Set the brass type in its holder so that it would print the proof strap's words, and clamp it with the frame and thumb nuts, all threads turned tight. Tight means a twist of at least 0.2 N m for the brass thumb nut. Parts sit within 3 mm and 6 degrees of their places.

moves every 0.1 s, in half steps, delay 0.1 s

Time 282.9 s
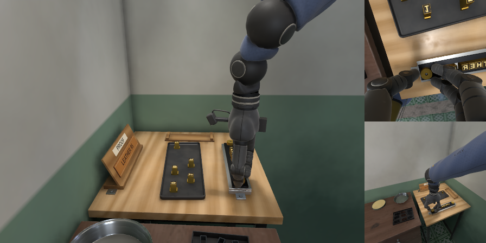C521 R532587388500600500523500597023t500477677i515522678m485523679e623435397

R503502497499418502500e511534534
R503500499502434501500t500505500i500496501m500494500e515546544
R501500498502468501500e511542538
R500500496500504500500t500501499i500496500m500494499e509542535
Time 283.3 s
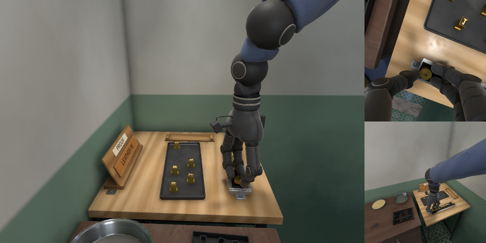C521 R533588388499600500469500595018t500479677i515519678m485519679e625441403

R497498497500538500500t500500499i500494499m500498499e515564550
R499498497500562500500i500494499e520592568
R499498497500580500500t500504499i500498499m500495498e515582555
R499498497498590499500t500507498i500497498m500493498
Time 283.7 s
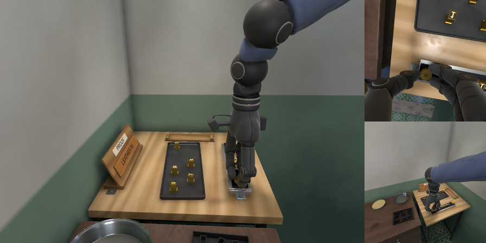C521 R532588388499600500508500600015t500479676i515515678m485518678e629455414

R499496497499594497500t500510497i500496498m500492498
R499496497501598498500
R499498497500600500500e501526513
R499498497500600500500i500495498
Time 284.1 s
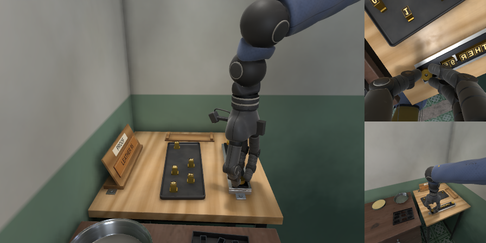C521 R532588388500600500565500576013t500481676i515515677m485518678e630461417

R499498497500598500500m500492497
R498498499500600500500
R500498500500600500500e500522509
R501498498498596499500e497506501
